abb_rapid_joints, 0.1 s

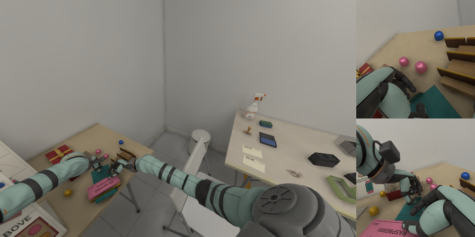R joints 34 13 -28 72 77 -37 35, 548 36 44, -7 88 -46, 100 8 0, 6, tips 15 26 105, 13 53 105, 5 36 63. L joints 73 27 -83 55 69 -46 82, 638 74 13, -6 -24 -97, -99 -8 8, 13, tips 14 -21 91, 14 -57 91, 5 -36 63. Torso joints 272. Base. Camera 118 -49 617, 67 -47 -58, -54 -84 5
T_ROB_R: MoveAbsJ [33.7,12.6,-28.2,72.3,76.9,-36.5,34.6], vmax, fine, tool0;
T_ROB_R: g_MoveTo 5.8;
T_ROB_R: Set_thumb [14.9,26.1,104.7];
T_ROB_R: Set_index [13.2,52.7,105.4];
T_ROB_R: Set_middle [5.2,36.4,62.8];
T_ROB_L: MoveAbsJ [73.4,27.1,-83.4,55.4,68.9,-46.4,82.1], vmax, fine, tool0;
T_ROB_L: g_MoveTo 13.2;
T_ROB_L: Set_thumb [13.7,-21.0,90.6];
T_ROB_L: Set_index [14.4,-57.4,91.2];
T_ROB_L: Set_middle [5.4,-36.3,62.7];
Set_torso [272.0];
Set_base [0.0,0.0,0.0];

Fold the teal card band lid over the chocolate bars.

T_ROB_R: MoveAbsJ [33.6,12.3,-28.3,71.5,76.9,-36.1,33.3], vmax, fine, tool0;
T_ROB_R: g_MoveTo 7.5;
T_ROB_R: Set_thumb [-2.2,24.7,103.0];
T_ROB_R: Set_index [13.2,53.1,105.4];
T_ROB_R: Set_middle [5.2,36.3,62.9];
T_ROB_L: MoveAbsJ [72.9,25.5,-83.3,52.3,69.2,-45.1,80.0], vmax, fine, tool0;
T_ROB_L: g_MoveTo 13.3;
T_ROB_L: Set_thumb [13.7,-20.5,90.6];
T_ROB_L: Set_index [14.3,-57.5,91.3];
T_ROB_L: Set_middle [5.4,-36.3,63.0];
Set_base [0.0,0.1,0.0];
